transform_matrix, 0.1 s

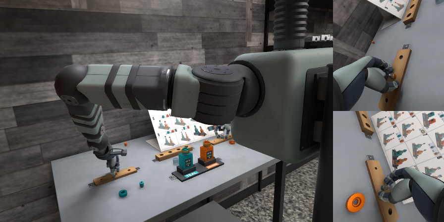R 559 -291 22, 1 0 -100, 86 51 0, 27, tips 13 20 104, 20 60 105, 5 60 105, -8 34 55. L 548 311 22, -1 -1 -100, -87 49 0, 27, tips 13 -20 104, 20 -58 105, 6 -59 105, -9 -34 56. Base. Camera -240 497 451, 85 -48 -24, -50 -86 -7
right matrix: -0.512 0.859 0.007 0.559 0.859 0.512 -0.003 -0.291 -0.006 0.004 -1.000 0.022; gripper: 0.027; thumb: 0.013 0.020 0.104; index: 0.020 0.060 0.105; middle: 0.005 0.060 0.105; ring: -0.008 0.034 0.055
left matrix: -0.489 -0.872 -0.007 0.548 -0.872 0.489 -0.012 0.311 0.014 0.000 -1.000 0.022; gripper: 0.027; thumb: 0.013 -0.020 0.104; index: 0.020 -0.058 0.105; middle: 0.006 -0.059 0.105; ring: -0.009 -0.034 0.056
base: 0.000 0.000 0.000

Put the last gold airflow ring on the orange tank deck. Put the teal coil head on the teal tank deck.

right matrix: -0.511 0.859 0.007 0.559 0.859 0.511 -0.003 -0.291 -0.006 0.004 -1.000 0.022; gripper: 0.017; thumb: 0.013 0.025 0.104; index: 0.020 0.053 0.105; middle: 0.005 0.053 0.105; ring: -0.008 0.034 0.056
left matrix: -0.489 -0.872 -0.007 0.548 -0.872 0.489 -0.012 0.311 0.014 0.000 -1.000 0.023; gripper: 0.010; thumb: 0.013 -0.030 0.104; index: 0.020 -0.053 0.105; middle: 0.006 -0.049 0.105
